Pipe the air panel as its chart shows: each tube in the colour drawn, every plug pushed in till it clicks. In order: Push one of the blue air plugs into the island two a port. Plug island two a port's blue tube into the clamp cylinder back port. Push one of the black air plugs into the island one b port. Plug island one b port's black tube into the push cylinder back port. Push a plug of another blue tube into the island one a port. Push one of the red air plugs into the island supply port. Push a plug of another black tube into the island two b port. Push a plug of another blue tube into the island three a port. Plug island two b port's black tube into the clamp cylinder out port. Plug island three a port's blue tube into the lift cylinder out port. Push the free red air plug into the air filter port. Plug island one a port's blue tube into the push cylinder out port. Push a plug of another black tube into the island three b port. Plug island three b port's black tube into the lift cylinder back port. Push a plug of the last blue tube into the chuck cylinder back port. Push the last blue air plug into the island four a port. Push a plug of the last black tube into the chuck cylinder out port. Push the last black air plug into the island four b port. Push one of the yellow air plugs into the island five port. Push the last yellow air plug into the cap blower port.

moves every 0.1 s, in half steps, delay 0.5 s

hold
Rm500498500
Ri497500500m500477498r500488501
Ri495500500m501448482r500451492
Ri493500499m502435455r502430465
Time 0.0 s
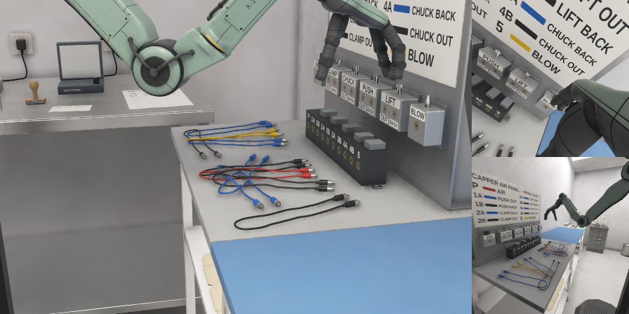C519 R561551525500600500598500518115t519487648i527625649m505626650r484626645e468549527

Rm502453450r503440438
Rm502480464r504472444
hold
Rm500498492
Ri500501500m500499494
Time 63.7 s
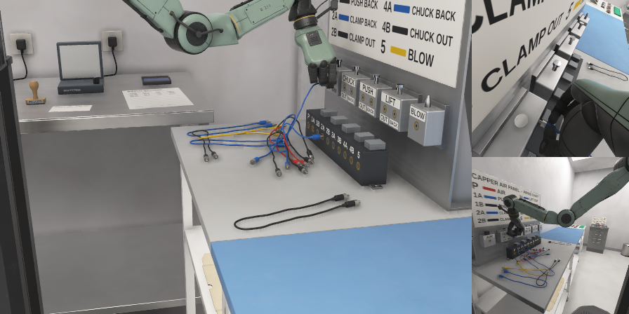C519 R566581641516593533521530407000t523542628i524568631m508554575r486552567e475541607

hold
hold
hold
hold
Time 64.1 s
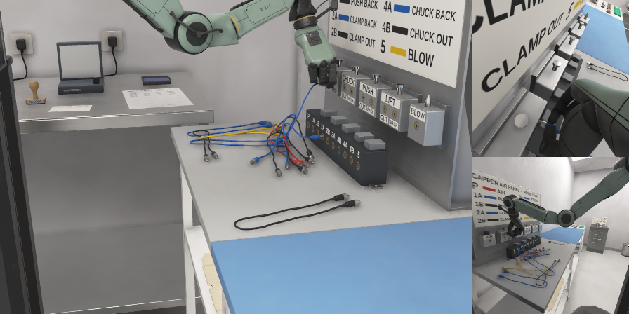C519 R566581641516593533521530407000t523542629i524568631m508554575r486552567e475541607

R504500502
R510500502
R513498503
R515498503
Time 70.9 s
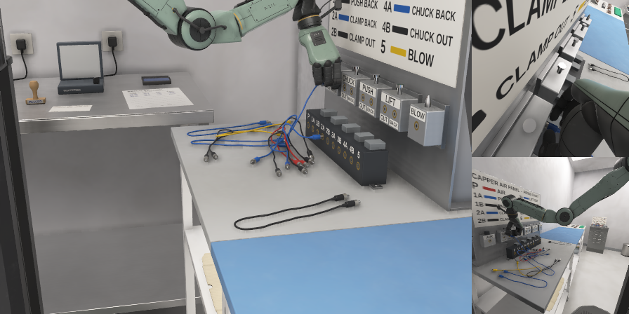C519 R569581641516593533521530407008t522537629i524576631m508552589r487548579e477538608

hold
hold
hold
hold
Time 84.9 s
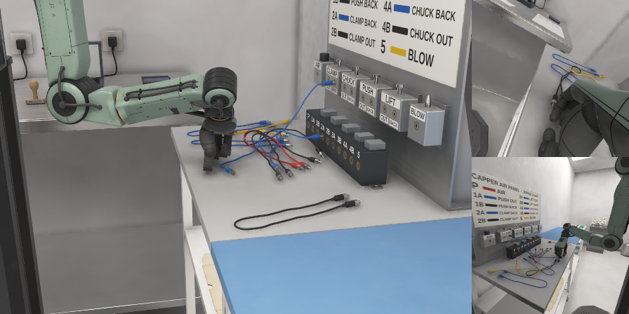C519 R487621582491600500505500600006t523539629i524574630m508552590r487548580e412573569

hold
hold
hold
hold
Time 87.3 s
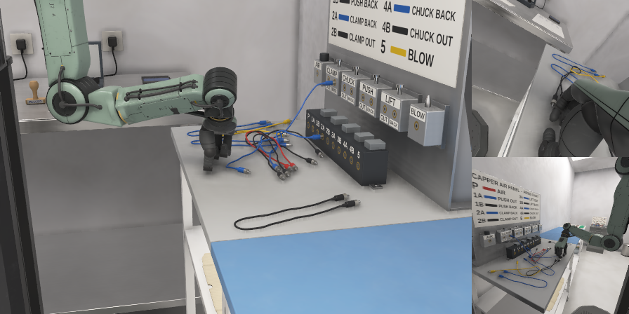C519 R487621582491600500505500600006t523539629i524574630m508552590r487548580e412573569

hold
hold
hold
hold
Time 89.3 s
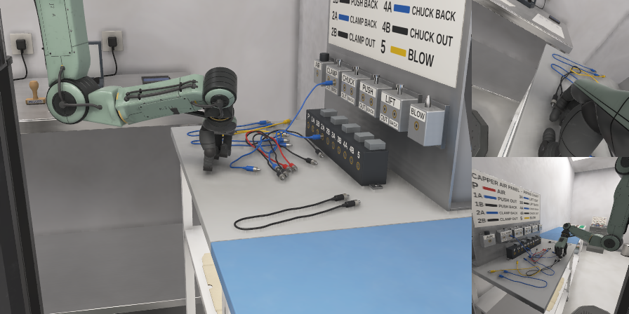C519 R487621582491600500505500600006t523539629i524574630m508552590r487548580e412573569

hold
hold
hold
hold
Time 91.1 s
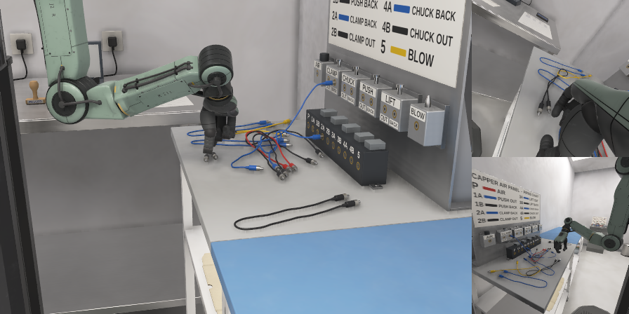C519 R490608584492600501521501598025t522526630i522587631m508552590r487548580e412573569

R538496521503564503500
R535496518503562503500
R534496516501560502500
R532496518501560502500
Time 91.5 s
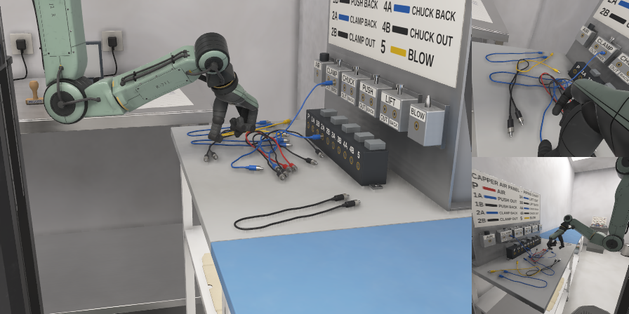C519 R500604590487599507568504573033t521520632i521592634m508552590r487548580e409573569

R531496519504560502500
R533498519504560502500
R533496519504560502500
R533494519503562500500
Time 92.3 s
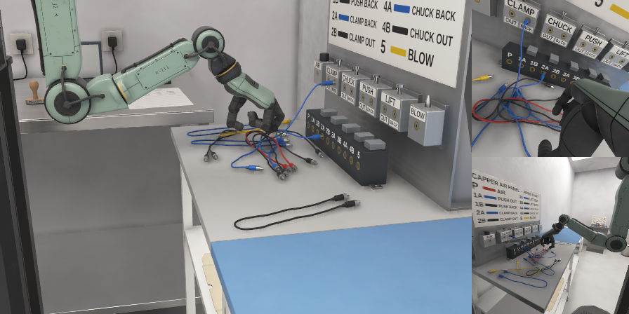C519 R516602599494598520599509486033t521520632i521592634m508552590r487548580e410573569

R543494527504568499500
R549494530504566499500
R555494530504556499500
R558500530502538499500
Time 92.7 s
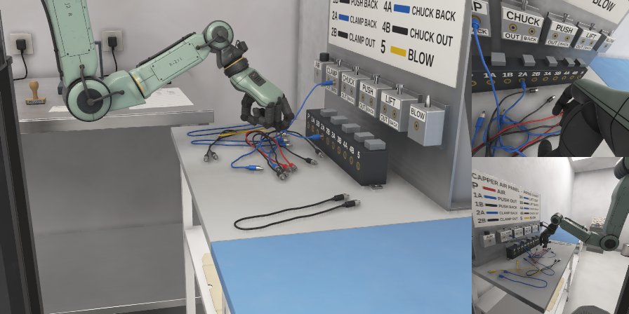C519 R524601604505597524581510442033t521520632i521592634m508552590r487548580e420573573

R553506524502520499500
R543512515502508499500
R527510504
R510504500500500500500
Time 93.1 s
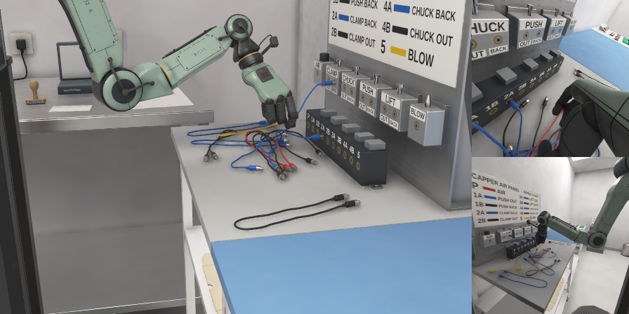C519 R534600610518596522541513410033t521520632i521592634m508552590r487548580e436569584

R503500500
hold
hold
R513510497
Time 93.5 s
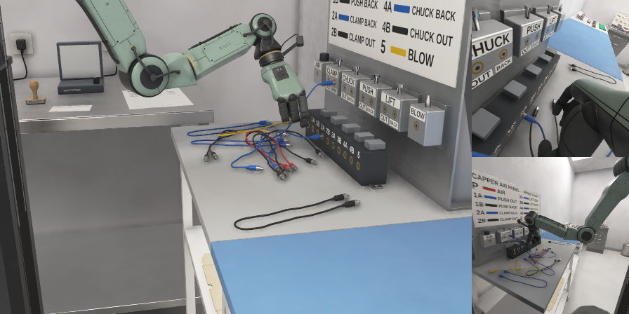C519 R546601615522596519523514404033t521520632i521592634m508552590r487548580e449563591

R529518495
R539524491
R541528493
R532534498
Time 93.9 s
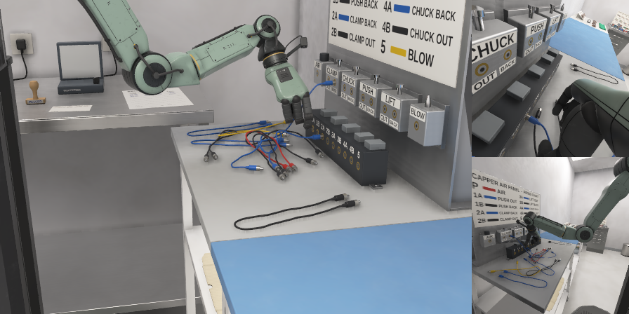C519 R547601615522596519522514403033t521520632i521592634m508552590r487548580e450562592

R520536502
R511536504
R506534508
R503526513499500498500
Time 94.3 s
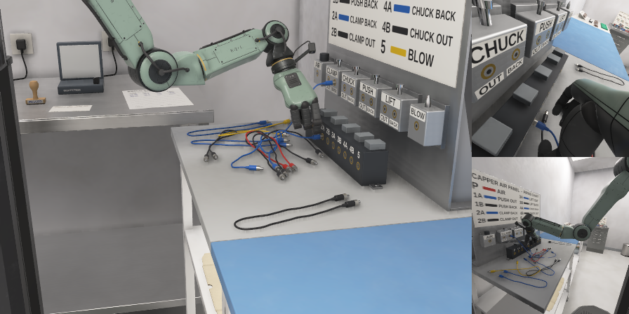C519 R554606614522596519522514404033t521520632i521592634m508552590r487548580e454560592

R498520517
R501524520
R502528519
R501528517m500498505
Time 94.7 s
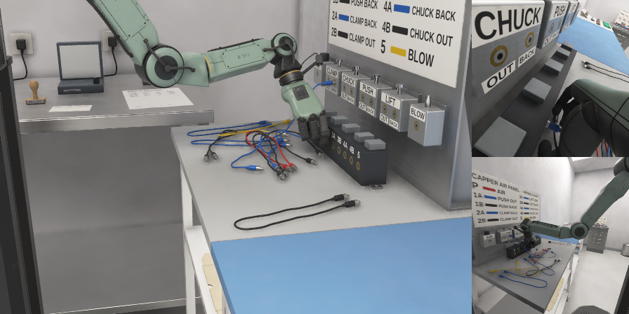C519 R558614614522596519522514404033t521520632i521592634m508552590r487548580e458558593

R497526518
R486526514m500498507
R475526507m500497508
R464526500
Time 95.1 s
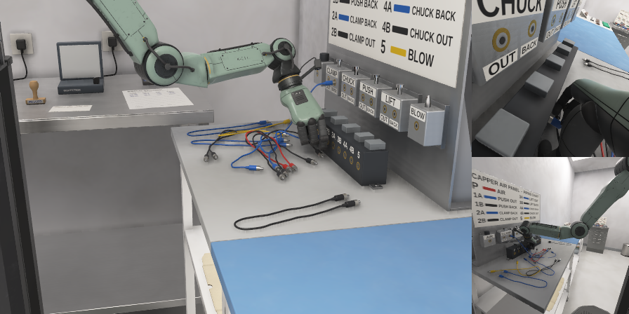C519 R558616615523596518522513403033t521520632i521592634m508554585r487548580e458558594

R464524493m499499508
R465516482
R468508477
R473504476m500501499
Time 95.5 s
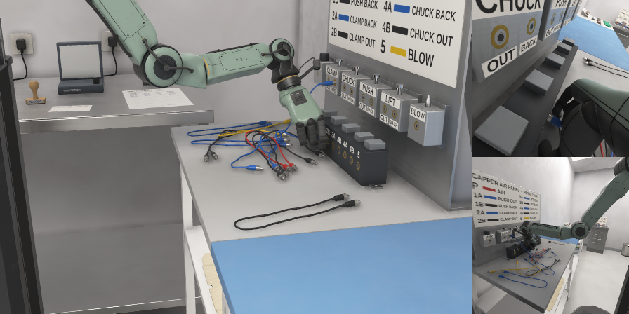C519 R556617616523596519523513404033t521520632i521592633m508553585r487548580e457558594

R477500480m500501497
R483498488
R493492495
R499476498t499501500
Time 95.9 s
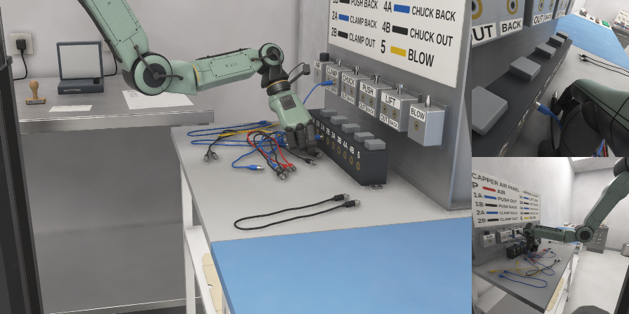C519 R549620614522596518523513403032t521520632i521591633m507551593r487548580e450562591

R500462497
R499454493
R497450487
R495454484t500500499
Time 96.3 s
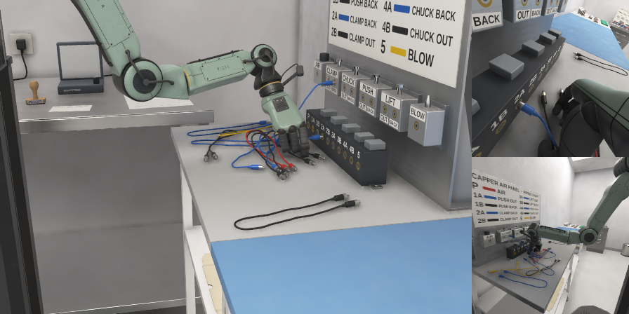C519 R545619610523596518523513403033t522520632i521592634m507552590r487548580e445565588

R493464485
R495480491
hold
hold
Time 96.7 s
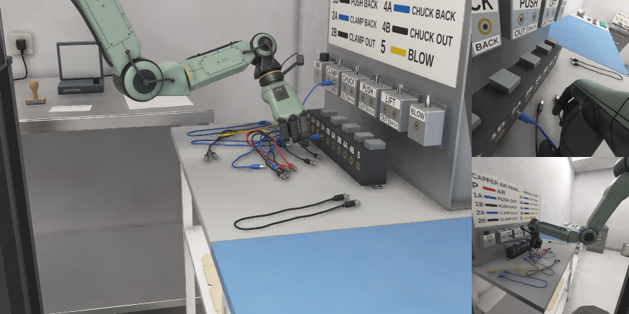C519 R545611609523596518522513403032t521521632i521592634m507552590r487548580e445565588

Rt500499501
hold
hold
hold
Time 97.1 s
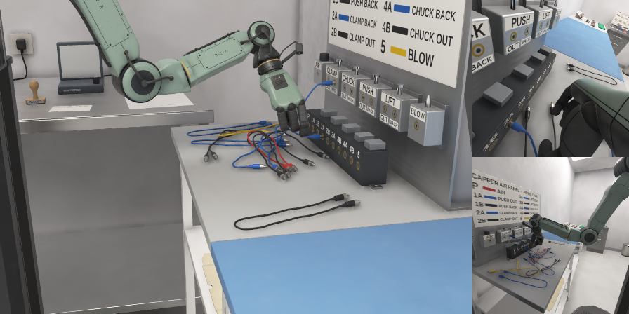C519 R543604606523596518523513403032t521521631i521592634m507552590r487548580e445566587

hold
hold
hold
hold
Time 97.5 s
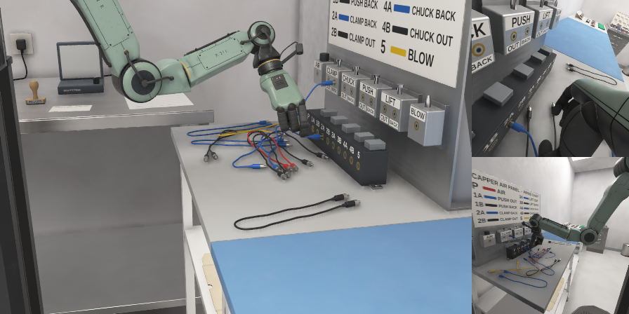C519 R544604606523596518523513403032t521520632i521592634m507552590r487548580e445566587

hold
hold
hold
hold
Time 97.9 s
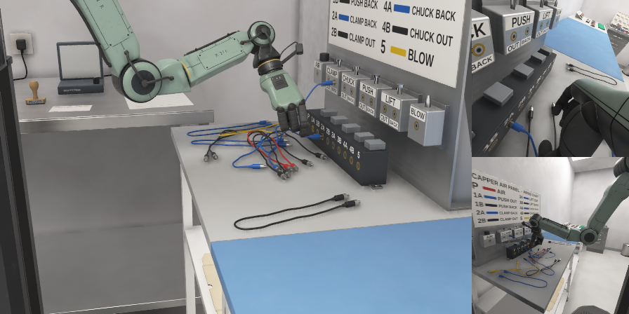C519 R544604606523596518523513403033t521520632i521592634m507552590r487548580e445566587

hold
hold
hold
hold
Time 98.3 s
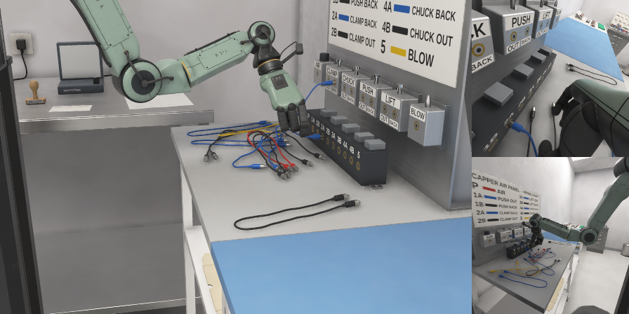C519 R544604606523596518523513403033t521520632i521592634m507552590r487548580e445566587

hold
hold
hold
hold
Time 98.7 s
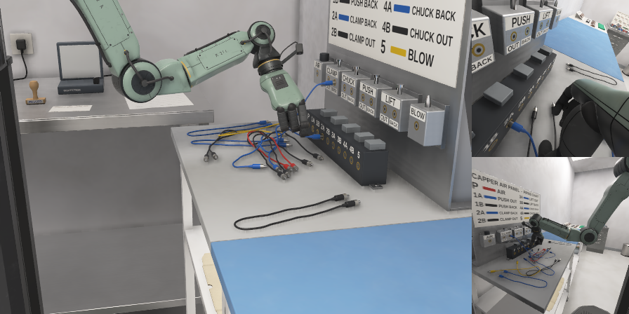C519 R544604606523596518523513403033t521520632i521592634m507552590r487548580e445566587

hold
hold
hold
hold
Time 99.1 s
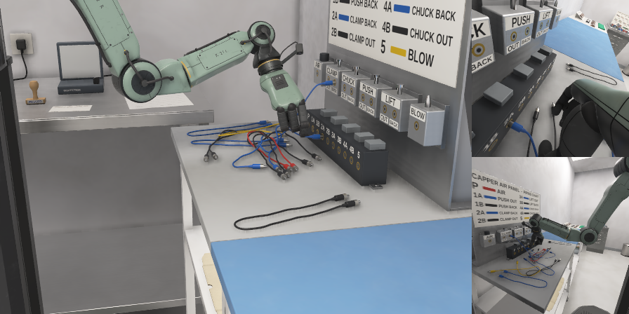C519 R544604606523596518523513403033t521520632i521592634m507552590r487548580e445566587

hold
hold
hold
hold
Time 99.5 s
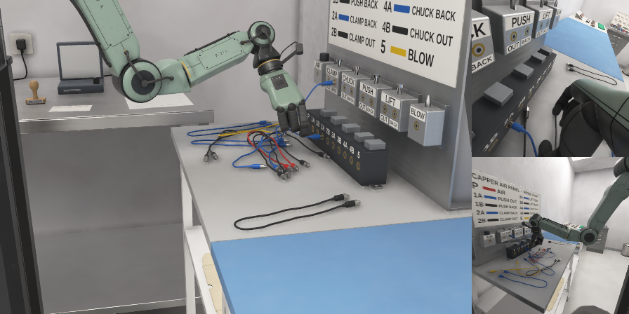C519 R544604606523596518523513403033t521520632i521592634m507552590r487548580e445566587

hold
hold
hold
hold
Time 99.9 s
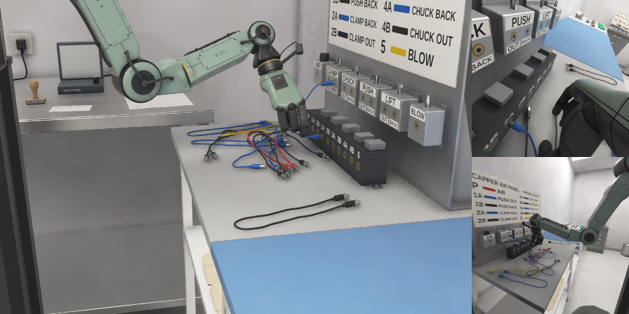C519 R544604606523596518523513403033t521520632i521592634m507552590r487548580e445566587

hold
hold
hold
hold
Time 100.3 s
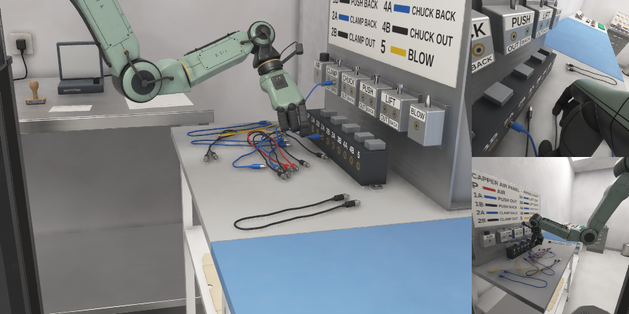C519 R544604606523596518523513403033t521520632i521592634m507552590r487548580e445566587

hold
hold
hold
hold
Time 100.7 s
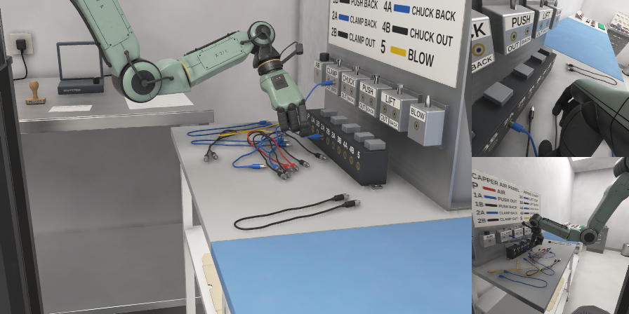C519 R544604606523596518523513403033t521520632i521592634m507552590r487548580e445566587

hold
hold
hold
hold
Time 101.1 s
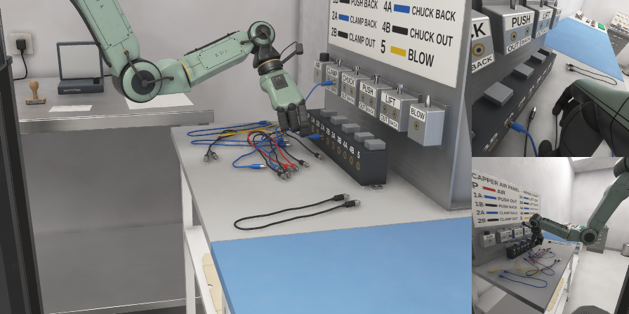C519 R544604606523596518523513403033t521520632i521592634m507552590r487548580e445566587

hold
hold
hold
hold
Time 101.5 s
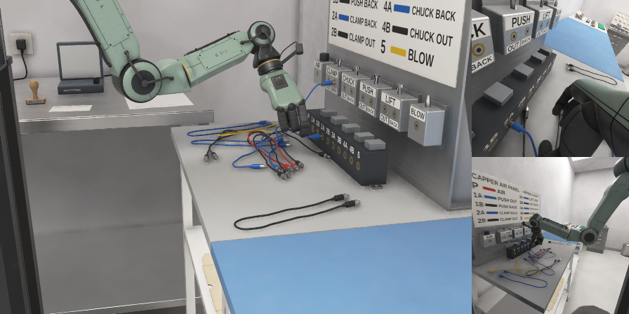C519 R544604606523596518523513403033t521520632i521592634m507552590r487548580e445566587

hold
hold
hold
hold
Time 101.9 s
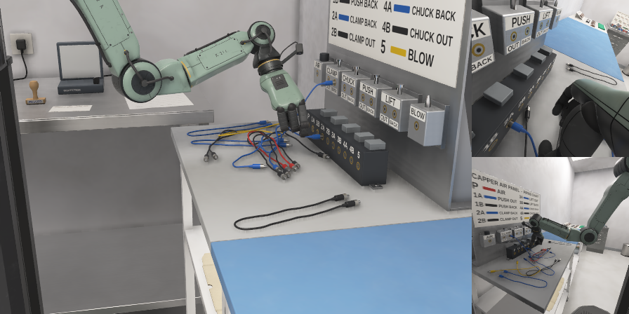C519 R544604606523596518523513403033t521520632i521592634m507552590r487548580e445566587

hold
hold
hold
hold
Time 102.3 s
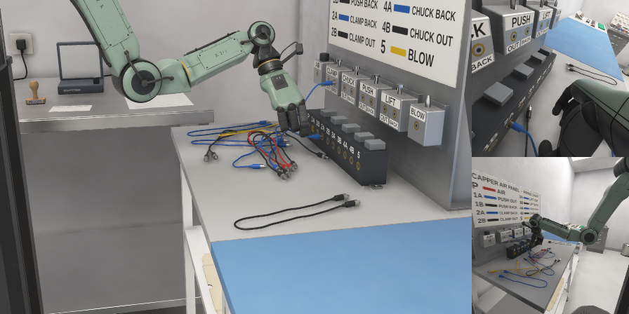C519 R544604606523596518523513403033t521520632i521592634m507552590r487548580e445566587

hold
hold
hold
R500494497
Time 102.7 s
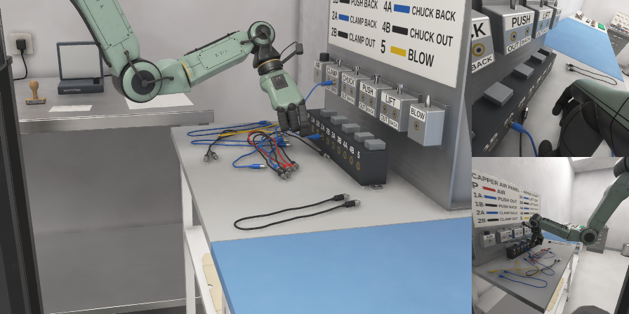C519 R544604606523596518523513403033t521520632i521592634m507552590r487548580e445566587

R503490495t500499503i499502503
R507490489497500500500t499495508i498505508
R510492484497502500500t499492513i499507513
R513494482494502499500t499491513i499508513
R515496477494502499500t500490508i500505507
R515496477494502499500t501492503i500507503
